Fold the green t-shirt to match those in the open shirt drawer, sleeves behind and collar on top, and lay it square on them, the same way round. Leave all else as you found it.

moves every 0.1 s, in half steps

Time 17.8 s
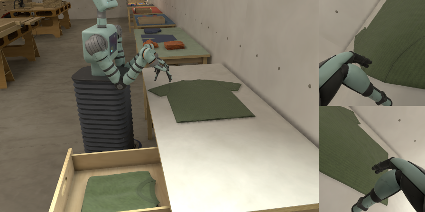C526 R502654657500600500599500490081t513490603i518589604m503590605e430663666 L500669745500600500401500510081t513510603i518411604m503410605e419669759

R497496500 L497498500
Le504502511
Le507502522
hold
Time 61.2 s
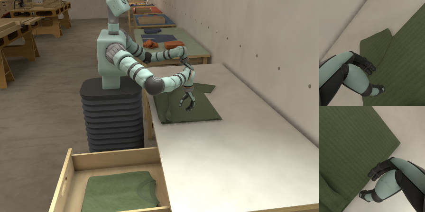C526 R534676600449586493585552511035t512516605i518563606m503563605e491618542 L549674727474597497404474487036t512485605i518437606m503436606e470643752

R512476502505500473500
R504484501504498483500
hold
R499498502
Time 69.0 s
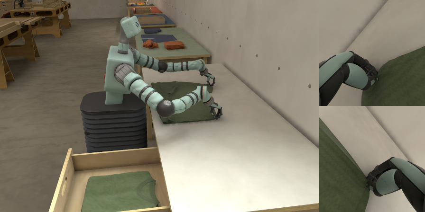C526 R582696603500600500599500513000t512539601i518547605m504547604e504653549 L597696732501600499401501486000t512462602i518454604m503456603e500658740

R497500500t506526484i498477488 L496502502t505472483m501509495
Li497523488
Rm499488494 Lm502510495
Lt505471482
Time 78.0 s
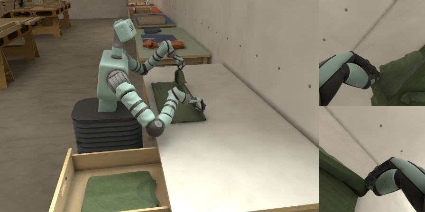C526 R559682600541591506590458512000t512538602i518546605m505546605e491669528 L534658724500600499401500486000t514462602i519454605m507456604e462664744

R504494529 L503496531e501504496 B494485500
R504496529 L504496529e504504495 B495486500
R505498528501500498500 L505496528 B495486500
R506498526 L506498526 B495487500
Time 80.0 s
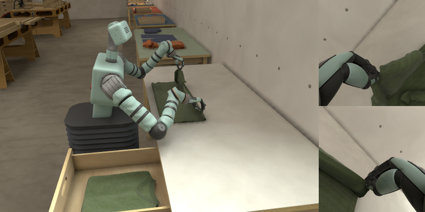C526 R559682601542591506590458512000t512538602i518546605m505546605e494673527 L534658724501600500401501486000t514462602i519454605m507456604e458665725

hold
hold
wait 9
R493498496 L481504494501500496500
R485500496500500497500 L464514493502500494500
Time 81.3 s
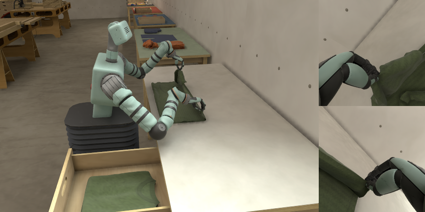C526 R559682600542591506590458512000t512538602i518546605m505546605e494673527 L533659724502600500401502486000t514462602i519454605m507456604e456666725

R481500494501500496500 L457518492501500493500
R483502496501500496500 L457518492501500493500
R484502494 L460518492502500494500e463534485
R485502496500500497500 L461520493502500494500e466536482
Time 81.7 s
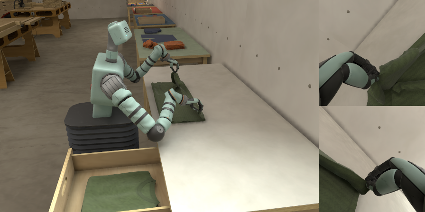C526 R555683600544589506589455512000t512538602i518546605m505546605e492675526 L524663722507600501401508486000t514462602i519454605m507456604e446673724

R487504494 L462522492501500493500e462536480
R488506495500500497500 L465526494500500494500e463536476
R487504497501500496500 L465526494500502494500
R487504497 L467526493501500493500
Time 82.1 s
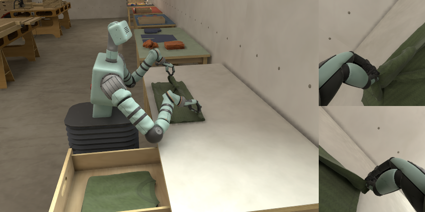C526 R553684599546588506588453512000t512538602i518546605m505546605e490676524 L516669721513599501402513487000t514462602i519454605m507456604e437681718

R487504497500500497500 L467526493502500494500
R488504498501500496500 L468526494502500494500
R490504497 L471526494501500493500
R491504498500500497500 L475522495501500493500e470530459
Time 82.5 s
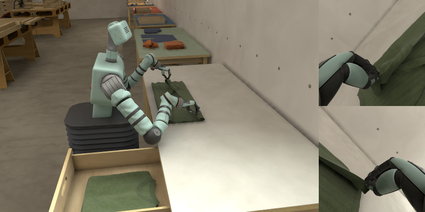C526 R551686599548587507587451512000t512538602i518546605m505546605e488678523 L510676720518598503403518486000t514462602i519454605m507456604e428688711

R491506498500500497500 L477522496501500493500
R491506498501500496500 L477522496501500493500
R491504498 L477522496501500493500
R491504498500500497500 L475522495502500491500
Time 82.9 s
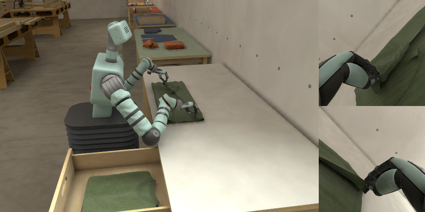C526 R549688599550586507585449512000t512538602i518546605m505546605e486678523 L505682720524597503404524487000t514462602i519454605m507456604e420693702

R490508497502500494500 L474524494503500487500
R490510497502500491500 L474526494501500483500i497523487
R493506499 L481514497502500488500
L493502499501500496500
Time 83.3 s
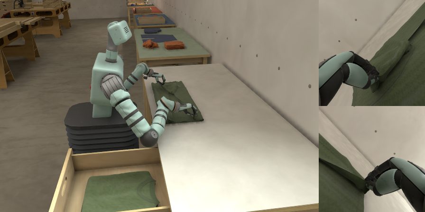C526 R548690598554584508583445512000t512538602i518546605m505546605e484680522 L501686719533594505407534487000t514462602i519454605m507456604e411697692

hold
hold
hold
R497496497
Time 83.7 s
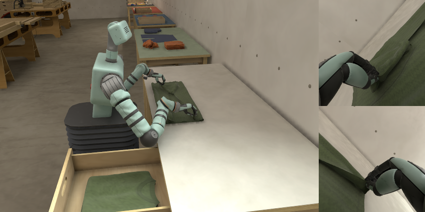C526 R548690599554584508583446512000t512538602i518546605m505546605e484680522 L501687719534594505407534487000t514462602i518454605m507456604e411697691

hold
L497496497
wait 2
R496498499t505528483 L498500499
R494500498t504521489i498482491m499491495 L498504499t503479488i498517491m497507496e505506488
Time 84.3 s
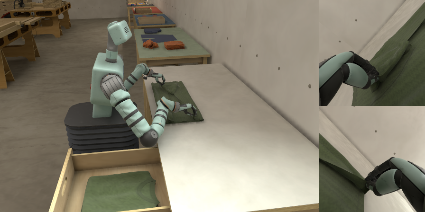C526 R547690598554584507583446512000t512538602i518546605m505546605e484680521 L501687719534594505407534487000t514462602i518454605m507456604e411697691

R493500499t501502499i499496498m499501499 Lt500498498i499503498m497498499
R491496498t500493502i499502500m499502500e501498498 L496496499t499507502i499498500m498496501
R488492498500500503500t501485503i499508500m499509500e501498498 L493492499t500515503i500491501m499488502
R487490497499500504500t501488503i500504500m499504501 L493488499t500512503i500494501m500492502
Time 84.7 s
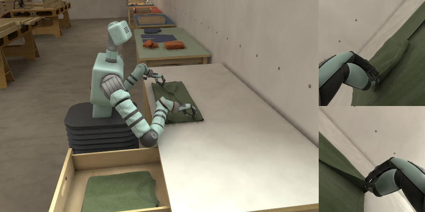C526 R546690598553584508584446512005t512532604i518549605m504550605e483680521 L500687719534594505407534487004t513468604i518451605m504451605e411697690

R483484496498500509500t501489501i500508500m500507500 L493480496500500503500t500512501i500491501m500491501
R481476494497500516500t500497500i500502500m500501500 L495474493499502507500t500502500i500499500m500499500
R477472493497498519500t500494500i500506500m500506500 L500468487498506512500t500505500i500495500m500495500
R477472491498494521500t500499500i500501500m500502500e509496505 L507466482499510517500t500500499i500499500m500499500
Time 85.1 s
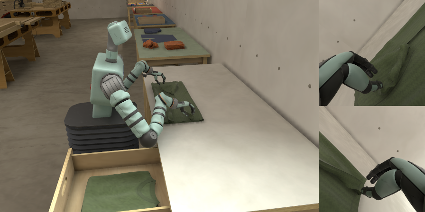C526 R541686597544590506589455513020t513523605i518555605m503555605e483681523 L499682717529596503405529489020t513477605i518445606m503444605e413695698

R477472491496494523500t500494500i500507500m500507500e510494506 L508464481499510517500t500506500i500494500m500494500
R478472489495494522500t500499500i500502500m500501500e508498512 L510464479499510517500t500501500i500499500m500499500
R475478489496492520500t500494500i500506500m500506500 L513468472500512516500t500506500i500494500m500494500
R472486490496492520500t500498500i500501500m500501500 L521474463500512513500t500501500i500499500m500499500
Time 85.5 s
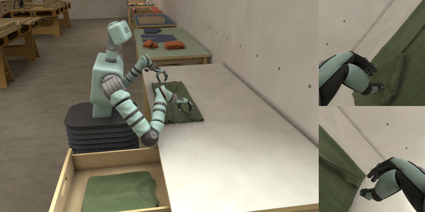C526 R536681595528596506594471519029t513519605i518560605m503560605e484680524 L502676712516599501401516497028t513481605i518441606m503440605e420687713

R472488487494494519500t500495500i500504500m500504500 L525476461498512512500t500505500i500495500m500495500e549468541
R473488485494492519500t500499500i500501500m500501500 L525476461499512510500t500501500i500499500m500499500e553468537
R473488485495492522500t500497500i500503500m500503500 L524476460499512510500t500504500i500496500m500497500e551464536
R472488487493492520500 L525476458499512510500t500501500i500499500m500499500e552460534
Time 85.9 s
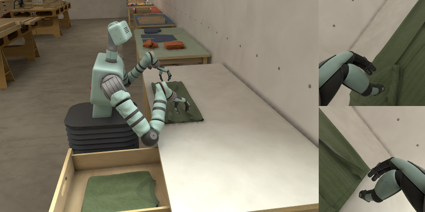C526 R530679592513599503596487526035t513515605i518563605m503564605e485681526 L507671704507600500400507505035t512484605i518437606m503437606e431679723

R471488488494492519500t500498500i500502500m500502500 L525476461499510510500t500503500i500498500m500498500e555458528
R473490488496494517500 L523478464499510510500e552462523
R484492491498496512500t500499500 L512486476
L502494491499502502500
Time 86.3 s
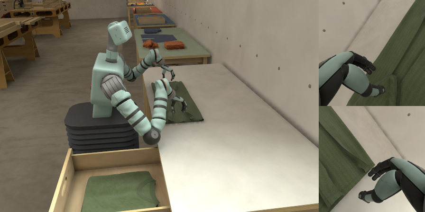C526 R524678590501600500595499531039t513514605i518565605m503565605e487679526 L512668697500600500401500512039t512487605i518435606m503435606e440671728

R497496497499500502500
hold
L498496499
R497498500500498500500 L501496493501502498500
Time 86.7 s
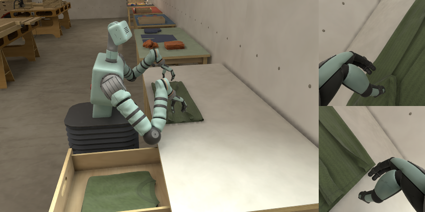C526 R524678590500600500595500531039t512513605i518565605m503565605e487679526 L512667697500600500401500512039t512487605i518435606m503435606e440671728

R494500500500488500500 L514500468501512498500
R489502501500476500500 L529504441500522500500e550510475
R487504500500472500500 L537506429500526500500e561512465
R487502500501472498500 L538504427500526500500e561512462
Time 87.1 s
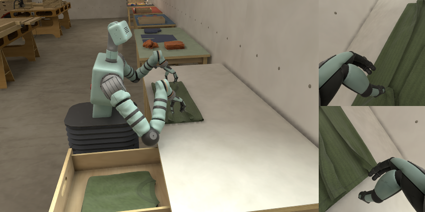C526 R523679590500600499590500545039t512513605i518565605m503565605e485680524 L518669686500600500403500526039t512487605i518435606m503435606e449672723

R486502498501470498500 L537504426500526500500e559512458
R486502498500470500500 L535504428498526499500e554512454
R487504500500470500500 L535504428498526499500e553512450
R487504502502472501500t500501500i500499500m500499500 L535506430500528500500t500499500m500501500e551510449
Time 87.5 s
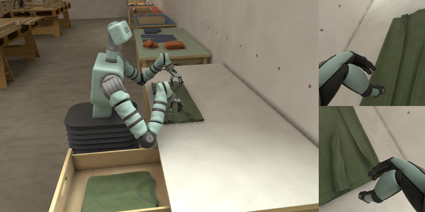C526 R520680590501600500577500564039t512513605i518565605m503565605e481682522 L526671670500600500411500545039t512487605i518435606m503435606e462674714

R486502501502472501500 L537506429500528500500e548508446
R486502501500470500500 L535504428498526499500e545504444
R487502500500470500500 L535504428498526499500e542502444
R487504500500472500500 L535504430500526497500i500501500e541500443
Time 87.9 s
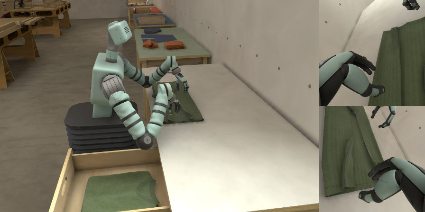C526 R517681591500600500561500580038t513514605i518564605m503565605e479683521 L535673654499600500422499563038t512486605i518435606m503436606e472675702

R486504501500472500500 L535504430500526497500e539498441
R486502501500470500500 L535506430498526499500e538494443
R487502502500470500500 L535506430498526499500e536488442
R487502502500472500500 L535506430498526499500e535484440
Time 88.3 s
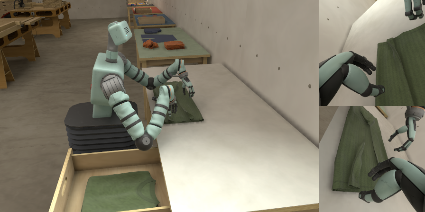C526 R515682591500600500541500591038t513514605i518564605m503565605e477684520 L543675638500600500436499577038t512486605i518436606m503436606e481673689

R485504503500472500500 L529508435500526500500e530484446
R486506504503472500500 L522512440503526500500e527486450
R486506504504474501500 L518514442503526500500e525480458
R485506506503474500500 L518516442503526500500e527468471
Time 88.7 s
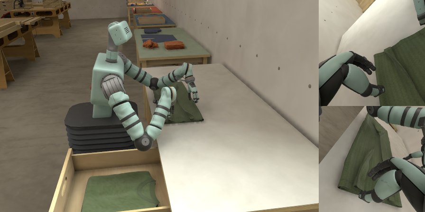C526 R512684592500600502521498598038t513514605i518564605m503565605e476684520 L549678624499600502454497589038t512486605i518436606m503436606e487669679

R486504507503474500500 L518516442502526501500e531458479
R488504505503474500500 L518516442502526501500e532452477
R488506505503472500500 L519514443503526500500e532448469
R485508506503474500500 L518516445503526500500e528448458
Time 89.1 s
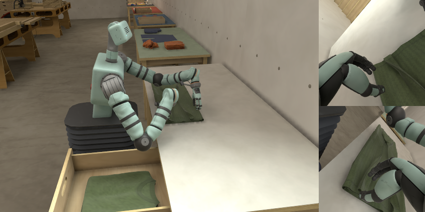C526 R510686593500600504500496600038t513514605i518564605m503565605e476685521 L554682610499600505473494596038t512486605i518436606m503436606e495658673

R486514507503478500500 L514532446500522500500e518464447
R488522508504482501500 L509542452501518498500e508482441
R492514506503488500500 L503528471501510498500
hold
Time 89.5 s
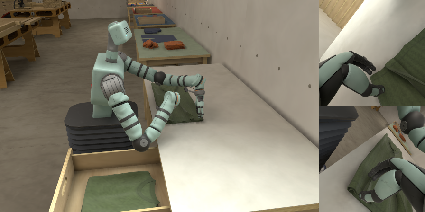C526 R507690594499600507486493599038t513514605i518564605m503565605e474687523 L556690600499600507486493599038t512486605i518436606m503436606e497653662

R497498503
R497498503
L497498503500500500500
hold
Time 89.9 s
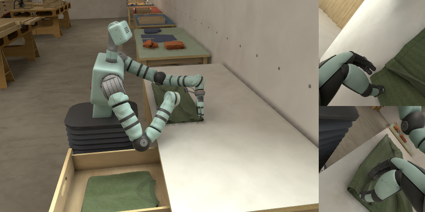C526 R507690594499600507486493599038t513514605i518564605m503565605e474687523 L556690600499600507486493599038t512486605i518436606m503436606e497653662

R497500500 L497500500
R497506500 L496504502
R499508502 L497508503497500500500
R499510502e490510512 L497510503
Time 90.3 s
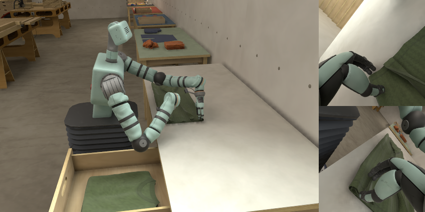C526 R507692594499600507486493599038t513514605i518564605m503565605e473688523 L556691600499600506486493599038t512486605i518436606m503436606e497654662

R499510502 L497510503
R497510500 L497510503498500499500
R497510500 L496510502
R499510502 L496510502
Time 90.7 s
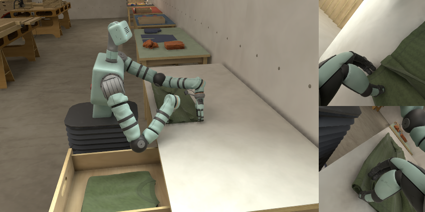C526 R507694594499600507486493599038t513514605i518564605m503565605e470690525 L556694600499600505487495599038t512486605i518436606m503436606e496655662

R499508502 L497508503
hold
Rt500505500i500497500m500498500 Lt501496499i500504499m500501499
R499500502t501515497i500490498m501495499 Lt501488498i500509498m500504499
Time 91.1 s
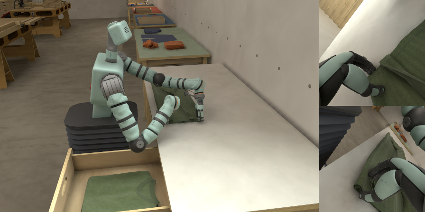C526 R507696594499600507486493599036t512515605i518564605m503564605e469690525 L556695600500600505486495599036t512485605i518437605m503436605e496655662

R499500504t502527492i499482496m501490498 L498502506t502477494i499516496m500508498
R499500504t504534485i499477492m501486496 L496502507500500500500t503467487i499521493m500511497
R497500503497500500500t503527487i499482493m500487496 Lt503470486i499520492m500512497
R497500503t502514494i500488496m500491498 L496498505t502484493i500512496
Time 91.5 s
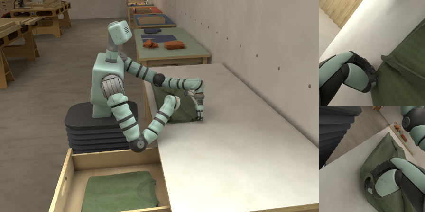C526 R507696595499600506486493599003t514537599i517550603m504555603e469690526 L556696601500600505486495599000t514462598i516452602m503447602e495656662

R497498503t502511496i500489497m500493499 L496496505t502488495m500505500
R497498503t501508497i500490497 L498498506t502492498i501510498
R497500503t501512496i500488496m500493499 L498498506497500500500m500502501
R499500504497500500500t501509497i500490497m500494499 Lt500495499i500508498m500501501
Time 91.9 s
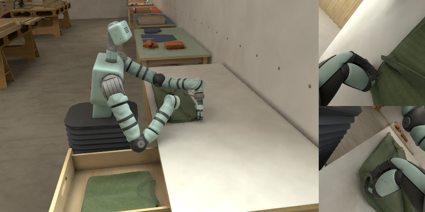C526 R507696595499600506486494599003t514536600i517550604m504553604e470690526 L556696602499600504486496599000t514462600i518452603m503452602e495657663

R499500504t502515493i500485494m500492498 L496500505t500495499m500501501
R499502504t502515494m500492498 L498500506t500498500i499506499
R499502504498500499500t503522488i499480491m500489496 L498500506t500491497i499511497m500503500
R499502504t503524487i499479490 L498502506t501490496i499512496m500504499
